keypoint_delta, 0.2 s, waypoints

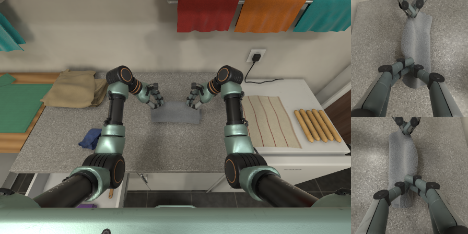R 69 584 471, -54 83 17, 0 -20 98, 0, tips 0 -7 146, 12 -2 146, -12 8 148. L -74 584 471, 54 83 17, -1 21 -98, 0, tips 0 6 146, 12 1 146, -12 -8 149. Base. Head 0 56. Camera 830, 0 83 55, 100 0 0

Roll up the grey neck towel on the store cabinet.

R502493493495496499495497499t500518491i500490495m500484493 L497493493506497498506497498t500482491i500510495m500517492 B500500500
